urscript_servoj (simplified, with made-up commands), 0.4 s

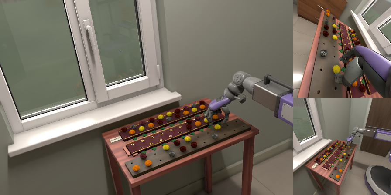R joints -14 93 104 33 -75 -63, 632 256 59, 0 0 -100, 28 96 0, 46, tips 15 17 121, 24 78 123, 7 78 123, -9 31 78, -18 32 70. Torso joints 468. Camera -427 711 804, 88 -11 -46, -19 -98 -12
servoj([-0.2489, 1.6258, 0.104, 0.5681, -1.3088, -1.0987])
rq_move(129)
set_thumb([0.015, 0.017, 0.121])
set_index([0.024, 0.078, 0.123])
set_middle([0.007, 0.078, 0.123])
set_ring([-0.009, 0.031, 0.078])
set_little([-0.018, 0.032, 0.070])
set_torso([0.468])

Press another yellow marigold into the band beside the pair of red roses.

servoj([-0.2482, 1.5880, 0.103, 0.5738, -1.2777, -1.1206])
rq_move(194)
set_thumb([0.015, 0.030, 0.122])
set_index([0.024, 0.064, 0.123])
set_middle([0.007, 0.064, 0.123])
set_little([-0.018, 0.033, 0.070])
